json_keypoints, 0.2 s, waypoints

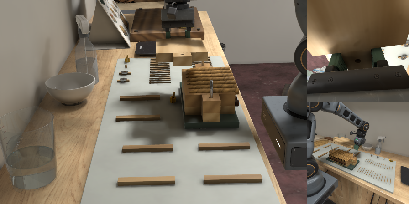R 432 -128 166, 1 19 -98, 100 0 1, 44. Base. Camera 480 1206 557, 2 -92 -40, -100 -1 -3
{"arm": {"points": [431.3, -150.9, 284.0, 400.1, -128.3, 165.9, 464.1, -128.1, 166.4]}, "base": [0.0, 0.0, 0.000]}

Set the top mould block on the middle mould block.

{"arm": {"points": [395.0, -154.5, 296.1, 368.2, -130.1, 178.6, 422.2, -130.0, 178.7]}, "base": [0.1, 0.1, 0.000]}
